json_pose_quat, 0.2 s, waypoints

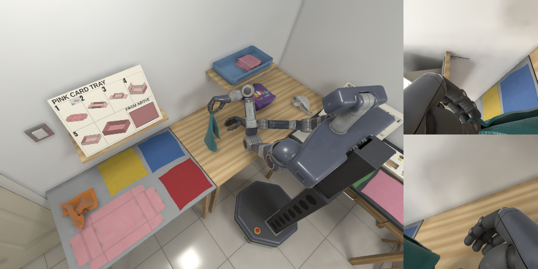R 538 105 109, 20 86 -47, 97 -23 0, 33, tips 15 23 124, 21 71 125, 4 71 125, -13 71 122, -28 74 109. L 552 238 325, -14 62 -77, -89 -41 -17, 0, tips 15 -44 123, 21 -56 126, 4 -56 125, -13 -50 122, -28 -53 109. Base. Camera -77 751 1225, 48 -33 -81, -55 -84 2
{"right": {"position": [0.538, 0.105, 0.109], "rotation": [0.321, -0.670, -0.533, -0.405], "gripper": 0.033, "thumb": [0.015, 0.023, 0.124], "index": [0.021, 0.071, 0.125], "middle": [0.004, 0.071, 0.125], "ring": [-0.013, 0.071, 0.122], "little": [-0.028, 0.074, 0.109]}, "left": {"position": [0.552, 0.238, 0.325], "rotation": [0.244, -0.808, 0.483, 0.231], "gripper": 0.000, "thumb": [0.015, -0.044, 0.123], "index": [0.021, -0.056, 0.126], "middle": [0.004, -0.056, 0.125], "ring": [-0.013, -0.050, 0.122], "little": [-0.028, -0.053, 0.109]}, "base": [0.000, 0.000, 0.000]}

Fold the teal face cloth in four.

{"right": {"position": [0.554, 0.122, 0.106], "rotation": [0.348, -0.640, -0.562, -0.391], "thumb": [0.015, 0.025, 0.124], "index": [0.021, 0.070, 0.125], "middle": [0.004, 0.070, 0.125], "ring": [-0.013, 0.072, 0.122]}, "left": {"thumb": [0.017, -0.057, 0.117], "index": [0.020, -0.046, 0.122], "middle": [0.004, -0.052, 0.123], "ring": [-0.013, -0.051, 0.122]}, "base": [0.000, 0.000, 0.001]}
